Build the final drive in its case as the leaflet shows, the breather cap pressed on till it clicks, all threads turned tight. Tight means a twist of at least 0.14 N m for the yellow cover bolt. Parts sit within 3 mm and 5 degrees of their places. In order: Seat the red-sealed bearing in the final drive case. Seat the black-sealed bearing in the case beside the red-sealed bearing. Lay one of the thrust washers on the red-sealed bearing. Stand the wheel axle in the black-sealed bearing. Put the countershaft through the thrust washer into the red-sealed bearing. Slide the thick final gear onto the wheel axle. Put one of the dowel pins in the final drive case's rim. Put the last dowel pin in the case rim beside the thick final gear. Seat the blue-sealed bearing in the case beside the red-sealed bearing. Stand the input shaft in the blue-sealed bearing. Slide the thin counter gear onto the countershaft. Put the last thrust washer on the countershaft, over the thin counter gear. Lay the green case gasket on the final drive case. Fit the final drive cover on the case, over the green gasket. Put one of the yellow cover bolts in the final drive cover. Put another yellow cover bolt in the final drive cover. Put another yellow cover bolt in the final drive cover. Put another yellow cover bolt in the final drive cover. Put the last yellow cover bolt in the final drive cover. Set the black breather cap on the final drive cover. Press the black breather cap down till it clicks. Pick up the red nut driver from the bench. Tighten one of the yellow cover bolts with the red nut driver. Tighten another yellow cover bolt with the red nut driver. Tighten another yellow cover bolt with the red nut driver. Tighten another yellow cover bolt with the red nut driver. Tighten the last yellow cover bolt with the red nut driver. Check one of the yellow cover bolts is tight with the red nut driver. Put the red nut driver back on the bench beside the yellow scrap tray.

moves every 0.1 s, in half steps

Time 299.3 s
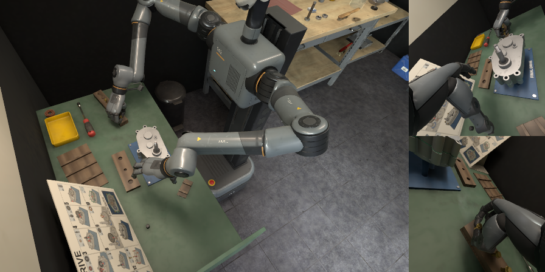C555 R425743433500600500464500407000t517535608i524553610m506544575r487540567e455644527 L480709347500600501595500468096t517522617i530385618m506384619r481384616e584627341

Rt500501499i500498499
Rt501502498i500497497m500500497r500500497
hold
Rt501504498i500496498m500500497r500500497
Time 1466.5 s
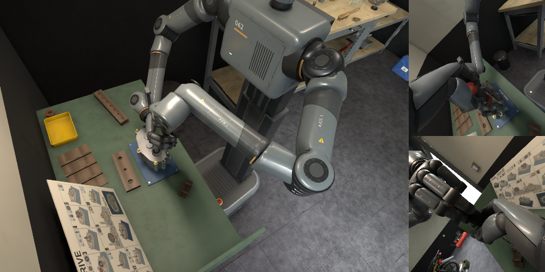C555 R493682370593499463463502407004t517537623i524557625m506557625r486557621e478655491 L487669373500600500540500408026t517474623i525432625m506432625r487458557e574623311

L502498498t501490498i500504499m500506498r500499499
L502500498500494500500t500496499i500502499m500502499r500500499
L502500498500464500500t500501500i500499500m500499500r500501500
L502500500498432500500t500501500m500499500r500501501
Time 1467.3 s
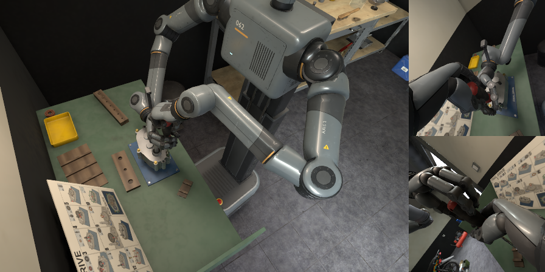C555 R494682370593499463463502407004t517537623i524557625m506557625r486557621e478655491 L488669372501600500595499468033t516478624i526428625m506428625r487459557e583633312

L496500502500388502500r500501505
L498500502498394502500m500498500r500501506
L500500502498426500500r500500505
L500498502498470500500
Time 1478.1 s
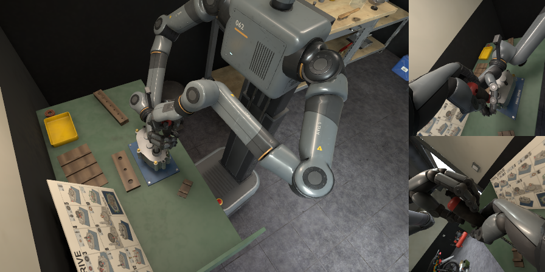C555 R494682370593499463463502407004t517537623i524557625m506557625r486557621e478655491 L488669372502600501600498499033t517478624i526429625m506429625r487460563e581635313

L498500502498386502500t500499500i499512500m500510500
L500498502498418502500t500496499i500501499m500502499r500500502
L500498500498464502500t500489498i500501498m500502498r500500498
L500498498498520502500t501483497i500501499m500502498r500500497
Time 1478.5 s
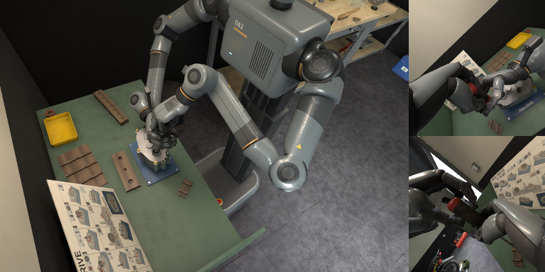C555 R493682370593498463463501407004t517537623i524557625m506557625r486557621e478655491 L487669373501600500591499542025t517475623i525433624m506433624r487460565e572643320

L502500498500570500500t501486498i500505499m500506498r500500497
L504500498500600500500t501489498i500506499r500500497
L504500498500612500500i499507498m500507497r500500497
Ri500500499 L500500498502614500500r500500497
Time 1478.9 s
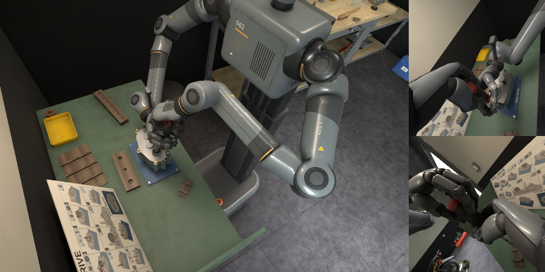C555 R494682370593499463463502407004t517537623i524557625m506557625r486557621e478655491 L488669373501600499595499470023t517473623i525434624m506433624r487460562e581634313

L498500498502610500500m500507498r500500497
L498498500502606500500t500489497
L498498500502606500500m500506498r500499497
L498498500504586500500
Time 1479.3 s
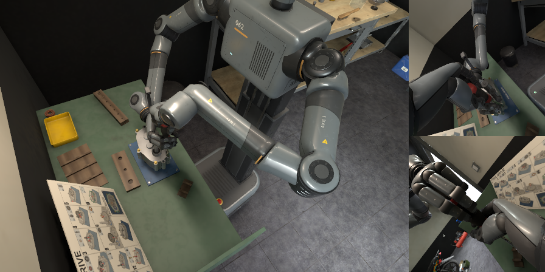C555 R494682370593499463463502407004t517537623i524557624m506557625r486557621e478655491 L488669372500600499546499411023t517474623i525434624m506434624r487459558e577624310

L500498500504546500500
L502498502500496498500t500494499i500503500m500503499
L502500502498444498500t500499500i500501500m500501500r500501501
L502500500500410500500t500501500i500499500m500499500
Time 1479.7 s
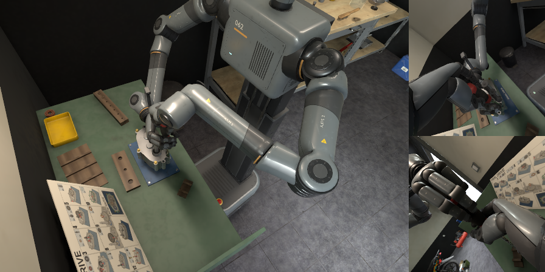C555 R493682370593498463463502407004t517537623i524557624m506557625r486557621e478655491 L487669373501600499553499415024t517474623i525434624m506433625r487459558e576623310

L504500500500400502500t501501500i500498500m500498500e546526497
Ri500500501 L502502502500396502500t501502500i500497500m500498500e529570518
L498500502500388502500t500503500i500497500m500498500
L498500502500384502500t500496500i500503500m500501500r500500508
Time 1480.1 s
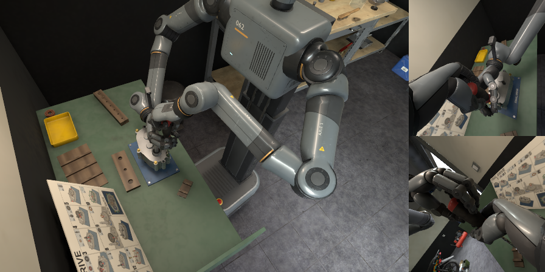C555 R494682370593499463463502407004t517537623i524558625m506557625r486557621e478655491 L488669372501600500599499488030t517477624i526431624m506430625r487460559e582634313

L498500504498384502500i499507500m500501500
L498498502498396502500t500493500i499509500m500501500r500500507
L500498502498440502500t501497499i500500499m500502499
L500500500498492500500t501491498i500501499m500504499r500500499
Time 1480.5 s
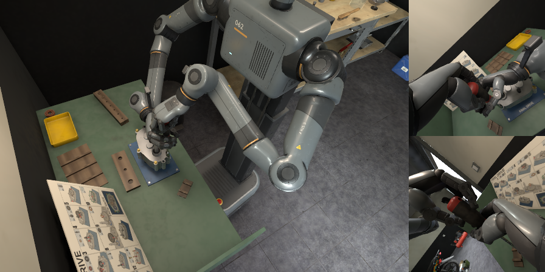C555 R493682370593498463463501407004t517537623i524557625m506557625r486557621e478655491 L487669373500600500590500544026t516475624i525433625m506432624r487460567e572645321

L502502498500548498500t502486496i500504498m500506498r500500497
L504500498500588498500i500506498
L504500498500608500500i499508498m500506498r500500497
L502500498502614500500t501488497r500500497
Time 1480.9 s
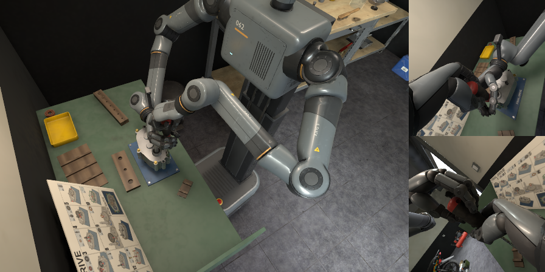C555 R494682370593499463463502407004t517537623i524557625m506557625r486557621e478655491 L488669373501600499598499480024t517473623i525432624m506433624r487460563e581638314

L500498498502610500500
L498498500502606500500r500500497
L498498500502606500500
L498498500504602500500r500500497
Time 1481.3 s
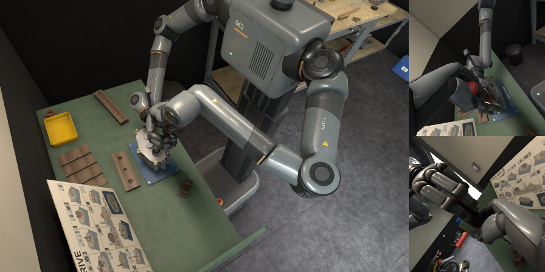C555 R494682370593499463463502407004t517537623i524557625m506557625r486557621e478655491 L488669372500600499554499416024t517473623i525433624m506433624r487460560e579626310

L500498500504568500500
L500498502502524500500t501490498i500506499m500504499r500499499
L502498502500468498500t500496499i500502499m500502499r500500501
L504498500500424498500t500501500i500499500m500499500
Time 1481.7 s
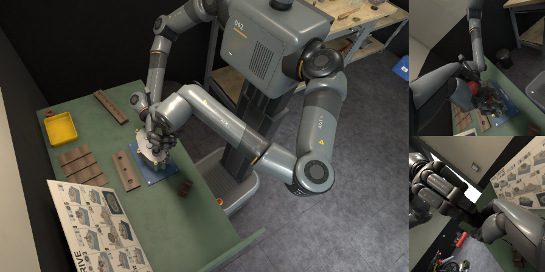C555 R493682370593498463463502407004t517537623i524557625m506557625r486557621e478655491 L487669372501600500553499415025t517474623i525432624m506432624r487460559e575625311

L504500500500404500500t500501500
L502500502500398502500t500502500i500498500m500498500e538534503
L500500504500392502500t500502500i500497500m500498500
L498500504500384500500t501505500i500495500m500495500r500500501
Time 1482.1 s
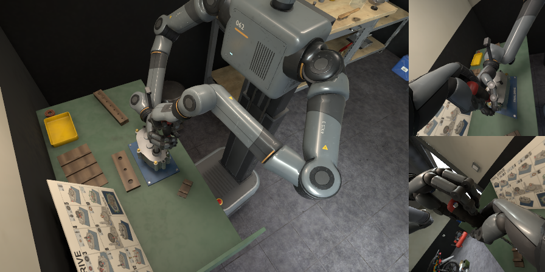C555 R494682370593499463463502407004t517537623i524557625m506557625r486557621e478655491 L488669372501600500597499477030t517476623i526429624m506430624r487460559e583631311

L498500504498382502500t501507500i501494500m500494500r500500504
L498500502498386502500t500505500i500496500m500496500r500500505
L500498502498416502500m500498500r500500505
L500498502498462502500r500500504
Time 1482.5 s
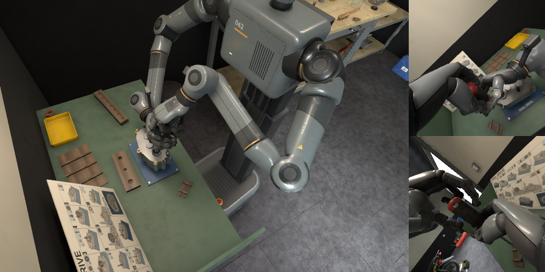C555 R493682370593499463463502407004t517537623i524557625m506557625r486557621e478655491 L487669373500600501589499545040t517482623i526425624m506425624r487460565e572643320

L500498500498490500500
hold
Lt500499500
Lt500493500i499506500m500506500
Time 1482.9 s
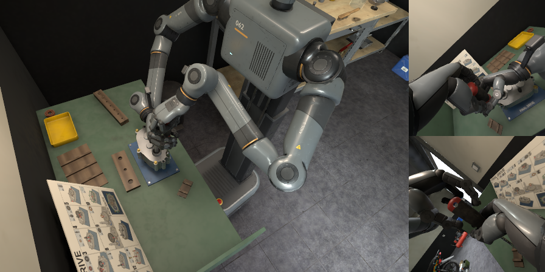C555 R494682370593499463463502407004t517537623i524557625m506557625r486557621e478655491 L488669373501600500589499546040t517482623i526425625m506425624r487460566e571643321

L498498500t500488500i499511500m500511500
L498498500500502500500t500488500i499511500m500511500
L500498500500504502500t500489500i499511500m500508500
L502500500500504502500t501497499i500500499m500500499
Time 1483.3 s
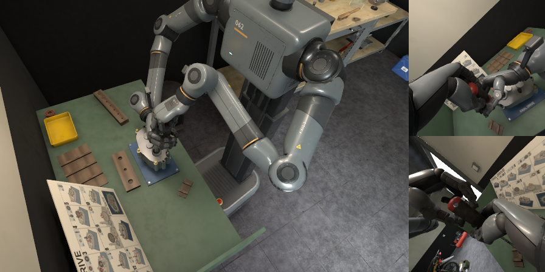C555 R494682370593499463463502407004t517537623i524557625m506557625r486557621e478655491 L487669373500600500590500545026t516476625i525433626m506433626r487460567e571643320

L502500498500504500500t501491497i500501498m500502498r500500498
L500502500500530498500t502486496i500503498m500504497r500500497
L498500500500574498500t501487497i500505499e549462462
L502500500502600500500t501488497i499508499m500508498r500500497
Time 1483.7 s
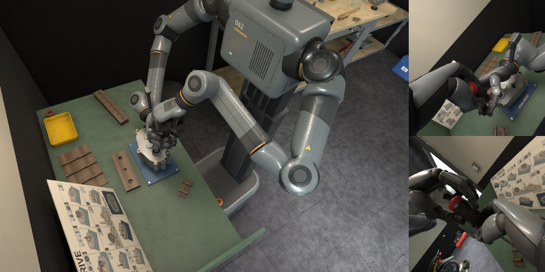C555 R493682370593499463463501407004t517537623i524557625m506557625r486557621e478655491 L487669373501600499600499509026t517474623i525431625m506431624r487460564e576639317

L504500498502608500500r500500497
L502500498502608500500
L498500498502606500500r500500497
L498500498502604500500
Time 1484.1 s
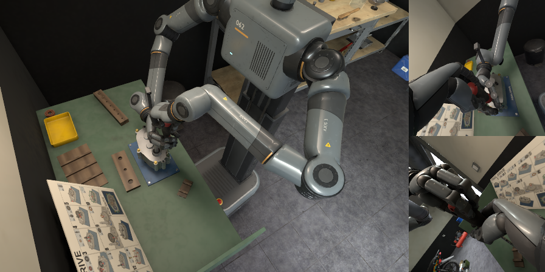C555 R494682370593499463463502407004t517537623i524557625m506557625r486557621e478655491 L488669372501600499576499435026t517475623i525433625m506432625r487460560e581627310

L498500500502604500500
L500498502502584500500t500487497i500506499m500506498r500499498
L500498500502546498500
Lt500493498i500503499m500503499r500500499
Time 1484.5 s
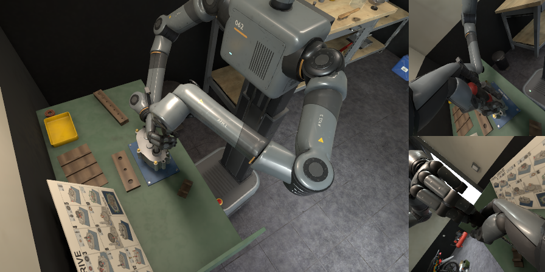C555 R493682370593498463463502407004t517537623i524557625m506557625r486557621e478655491 L487669372500600500536500407026t517475623i525433625m506432625r487459558e574623311

Lt500499500i500501500m500501500r500501501
L502500502500478500500t501501500i500499500m500499500
L502500500498436500500t501501500i500498500m500498500
L502502500500406500500t500502500i500498500m500498500e552530496
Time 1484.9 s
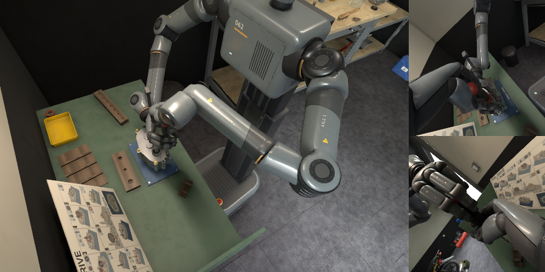C555 R493682370593499463463502407004t517537623i524557625m506557625r486557621e478655491 L487669372501600499563498422030t517477624i526431625m506430625r487460559e577623310

L502500502500398502500t500502500i500497500m500497500e544556507
L502498502500394502500t500495500i500501500m500501500r500500508
L500498502500392502500t500489500m500501500
L498500504500390502500t500496499i500504499m500503499r500499506
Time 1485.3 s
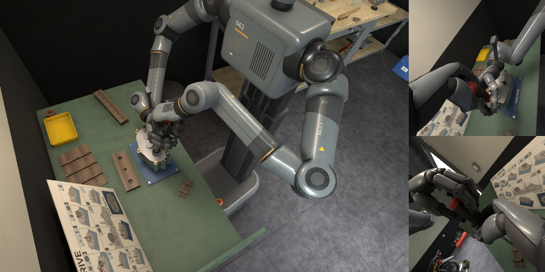C555 R494682370593499463463502407004t517537623i524557625m506557625r486557621e478655491 L488669372501600500598499481028t517475624i526430625m506430625r487460565e582634313

L496500502498388502500t501494498i499506498m500504498r500499499
L498500502498402502500t502490497i499510498m500507498r500500497
L500500502498446500500t502488497i499508498r500500497
Lr500500497
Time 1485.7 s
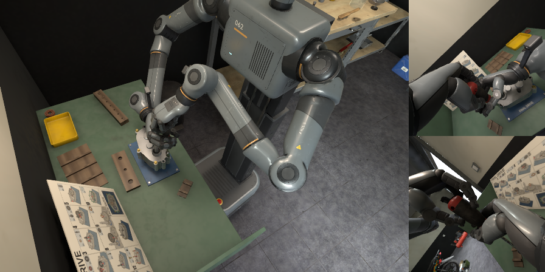C555 R493682370593498463463502407004t517537623i524557625m506557625r486557621e478655491 L487669373501600501589499545026t517474623i525432625m506433624r487460563e572644321

L502498498498500500500m500504499r500500497
L502498498500516500500t501491498i500505499m500502499r500500497
L500500500500558500500r500500497
L500500500500594500500
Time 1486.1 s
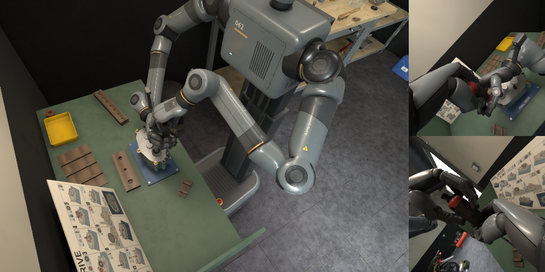C555 R493682370593499463463502407004t517537623i524557625m506557625r486557621e478655491 L487669373501600500599499517026t517474623i525431625m506432624r487460560e575642318

L502500498500606500500i499506499m500503499r500499497e553442456
L502500498502608500500t501489498i499507499m500504499
L500500498502606500500t501488497i499508498
L498500498502604500500r500499499
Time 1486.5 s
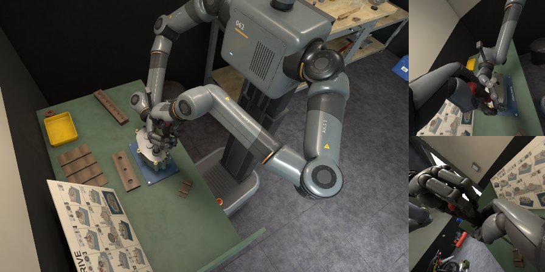C555 R494682370593499463463502407004t517537623i524557625m506557625r486557621e478655491 L488669372500600499581499441025t517474623i525432625m506432624r487459557e582629311

L498500498502606498500m500504499
L500498500502598498500r500499499
L500498502504560500500
L500498502502522500500t501491498i500505499m500503499
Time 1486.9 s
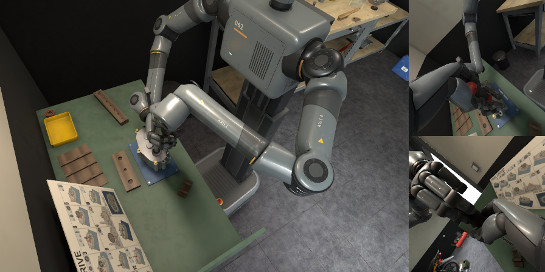C555 R493682370593498463463502407004t517537623i524557625m506557625r486557621e478655491 L487669372500600500538500408025t517474623i525432625m506432624r486458556e574624311

Lt500498500i500502500m500501500
L504498502500490500500t500501500i500499500m500499500r500500501
L502500500500450498500t500501500i500499500m500499500
L500502500500414498500t500502500i500498500m500498500e548526496
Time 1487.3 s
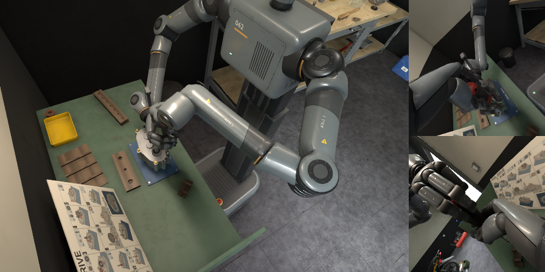C555 R493682370593499463463502407004t517537623i524557625m506557625r486557621e478655491 L487669372501600500558499419029t517476624i526430625m506431624r486458557e576624310

L502500502500398500500t500502500i500498500m500497500e548554508
L502500502500394502500t500498500i500501500m500501500r500502510
L500500502498392502500t501492499i500504499m500504499r500502508
L498500502498390502500t501487498i499507499m500506499r500501504
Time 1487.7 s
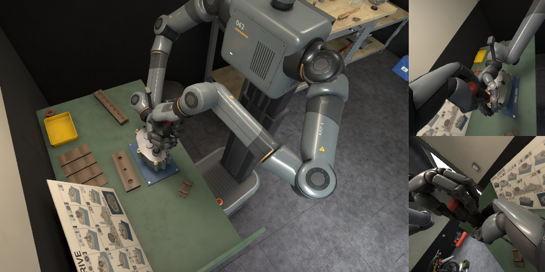C555 R494682370593499463463502407004t517537623i524557625m506557625r486557621e478655491 L488669372501600500599499485026t517474623i526431625m506432624r487460565e582635313

L498500502498388502500t500501500i500501500m500503500r500500503
L498500502498394502500t500499500i500501500m500501500r500500502
L500498502498430502500t501494499i500504499m500503499r500500501
L500498500498472500500t502487497i500506499m500504499r500500497
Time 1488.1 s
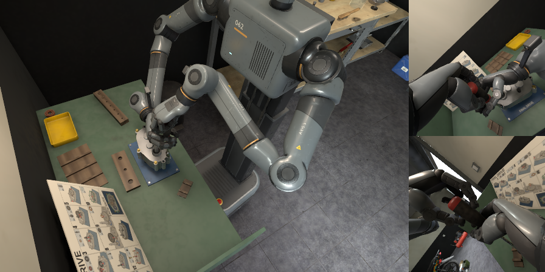C555 R493682370593498463463502407004t517537623i524557625m506557625r486557621e478655491 L487669373500600500589500545025t517473623i526431625m506433624r487459566e572645321

hold
Lt501487497i499507499m500506498r500500497
Lr500500497
hold
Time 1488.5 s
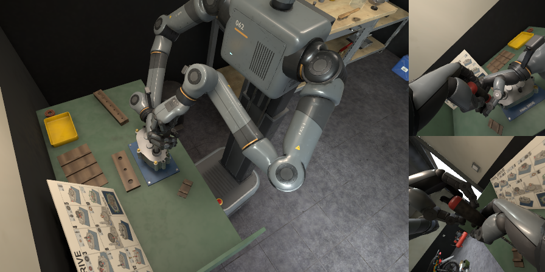C555 R494682370593499463463502407004t517537623i524557625m506557625r486557621e478655491 L487669372501600500589500546024t516472623i525431625m506433624r487459562e571645322

L500500502500522500500r500500497
L500500502500568500500
L502500500502602500500r500499497
L504500498502610500500
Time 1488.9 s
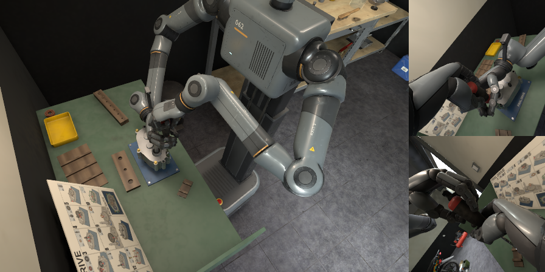C555 R494682370593499463463502407004t517537623i524557625m506557625r486557621e478655491 L488669373501600500600499493023t516472623i525432625m506433624r487459559e579640316

L502500498502610500500
L498500498502610500500r500499498
L498500500502608500500
L498500500502608500500
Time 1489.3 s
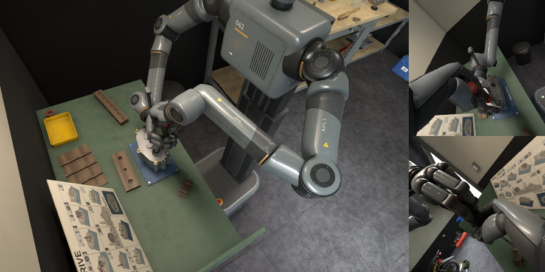C555 R494682370593499463463502407004t517537623i524557625m506557625r486557621e478655491 L488669373500600499564499423023t516472623i525432625m506433624r486458556e580628311

L500498500502590500500
L500498500502548498500
L500498500502514498500t501493498i500504499m500503499
Lt500499500i500501500m500501500
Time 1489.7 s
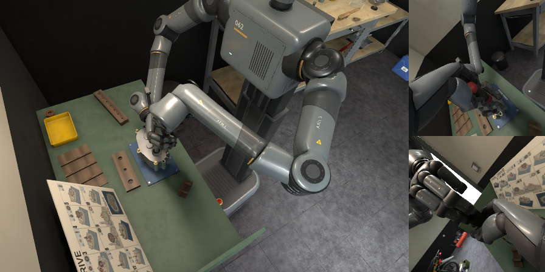C555 R493682370593498463463502407004t517537623i524557625m506557625r486557621e478655491 L487669373500600500536500407024t517473623i525431625m506433624r486458556e573626312

L502500502500478500500t500501500i500499500m500499500
L500500500498436500500t500501500i500498500m500498500
L502500500498406500500t500502500i500497500m500498500
L504500502500398502500t500502500i500497500m500497500
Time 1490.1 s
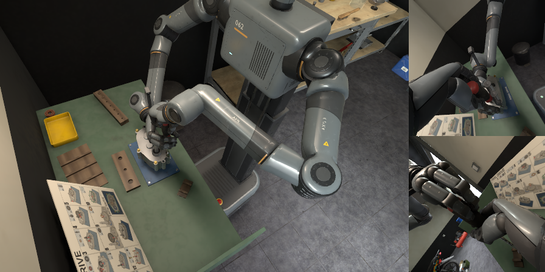C555 R494682370593499463463502407004t517537623i524557625m506557625r486557621e478655491 L488669373501600499577498436029t516475624i526429625m506431625r486458556e580626310

L502500502500396502500t500508500i501494500m500493500r500501503
L500500504500392502500t500507500i500496500m500494500r500501505
L498500504500390502500m500496500r500500507
L498500502500388502500r500501506
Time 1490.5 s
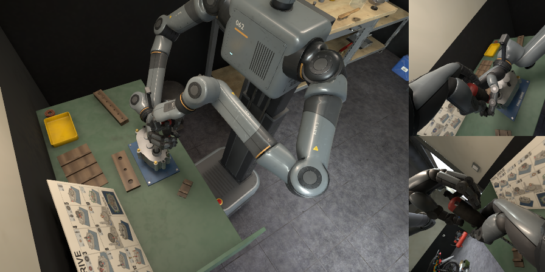C555 R494682370593499463463502407004t517537623i524557625m506557625r486557621e478655491 L488669373501600501599499512041t516482624i526425625m506425625r487459562e579636314

L498500502498402502500r500501505
L500498502498444502500
L500498500498482500500r500500502
hold
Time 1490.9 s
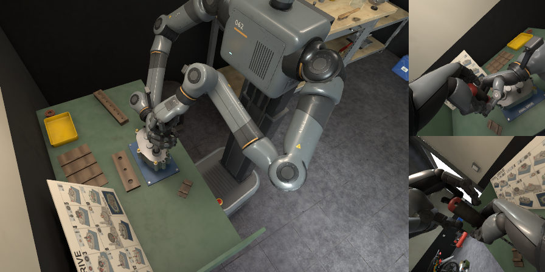C555 R493682370593499463463502407004t517537623i524557625m506557625r486557621e478655491 L487669373500600501589500546041t516482624i526425625m506424625r487460566e571643320

Lr500500501
hold
Lt501499500i500502500m500501500
Lt501493500i499508500m500507500
